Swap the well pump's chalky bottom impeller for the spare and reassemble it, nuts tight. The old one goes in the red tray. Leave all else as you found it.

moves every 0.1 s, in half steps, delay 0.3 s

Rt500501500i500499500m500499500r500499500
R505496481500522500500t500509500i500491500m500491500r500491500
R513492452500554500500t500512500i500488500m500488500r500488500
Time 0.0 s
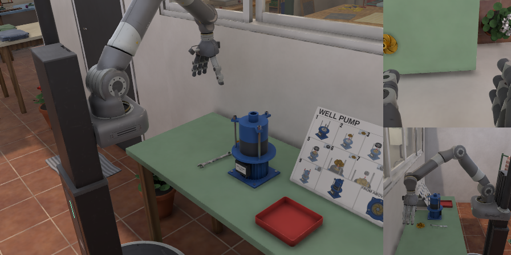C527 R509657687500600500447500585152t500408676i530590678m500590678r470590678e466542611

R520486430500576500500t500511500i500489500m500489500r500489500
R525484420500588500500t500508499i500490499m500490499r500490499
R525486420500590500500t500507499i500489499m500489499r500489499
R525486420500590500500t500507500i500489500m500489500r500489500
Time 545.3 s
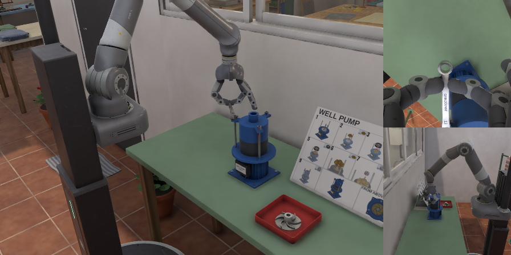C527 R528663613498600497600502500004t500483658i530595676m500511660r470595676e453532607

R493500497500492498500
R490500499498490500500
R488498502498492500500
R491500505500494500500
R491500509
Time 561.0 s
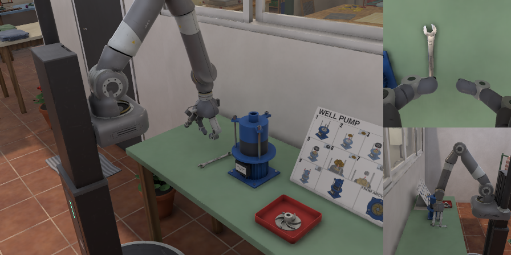C527 R503698613500600500446500584027t500474658i530625657m500524660r470625657e474537592

hold
hold
hold
hold
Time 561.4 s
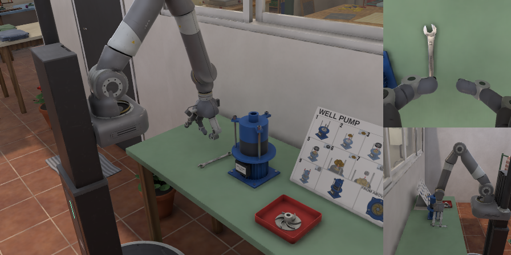C527 R503698613500600500446500584027t500474658i530625657m500524660r470625657e474537592

hold
hold
hold
hold
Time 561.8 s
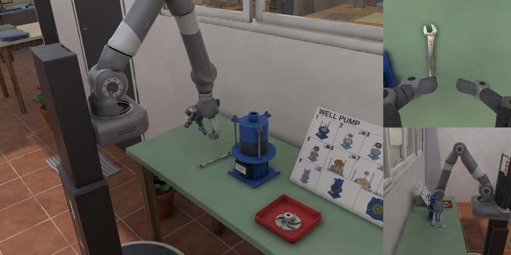C527 R503698613500600500446500584027t500474658i530625657m500524660r470625657e474537592

hold
hold
hold
hold
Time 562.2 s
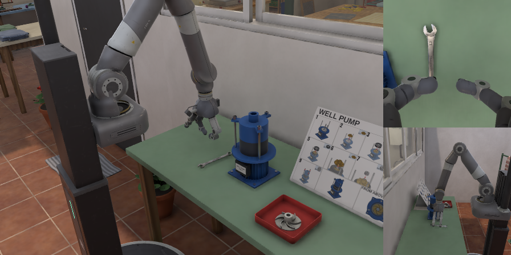C527 R503698613500600500446500584027t500474658i530625657m500524660r470625657e474537592

done
